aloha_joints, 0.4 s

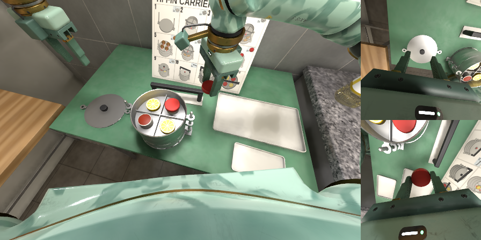R joints 104 34 -80 119 142 -124 27, 409 -113 164, 0 -1 -100, 98 21 0, 48. L joints 123 50 -102 95 143 -115 60, 519 288 196, 0 0 -100, -36 -93 0, 52. Torso joints 271. Base. Camera 158 -5 436, 46 -4 -89, -8 -100 0
[2.138, 0.880, -1.782, 1.653, 2.492, -2.015, 1.055, 0.48, 1.819, 0.592, -1.395, 2.074, 2.474, -2.162, 0.473, 0.43, 0.271, 0.000, 0.000, 0.000]

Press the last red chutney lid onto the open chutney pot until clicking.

[2.140, 0.881, -1.781, 1.653, 2.494, -2.016, 1.055, 0.48, 1.882, 0.291, -1.416, 1.998, 2.481, -2.098, 0.540, 0.31, 0.270, 0.000, 0.000, 0.001]
